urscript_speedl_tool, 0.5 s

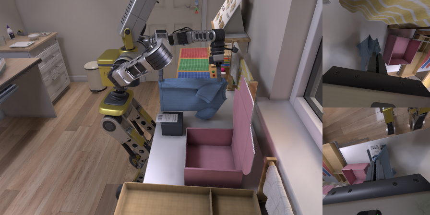R -34 538 1090, -6 95 -30, 12 30 95, 4. L 256 539 1051, 5 94 -33, -16 -32 -93, 4. Base. Camera 810, -3 55 83, 100 6 0

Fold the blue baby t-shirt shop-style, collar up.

speedl(in_tool([0.003, -0.043, -0.069, 0.06, 0.00, 0.00]), a=5) # right
rq_move(249) # right
speedl(in_tool([0.007, 0.044, -0.067, -0.09, 0.03, 0.00]), a=5) # left
rq_move(251) # left
set_base([0.000, 0.000, 0.000])
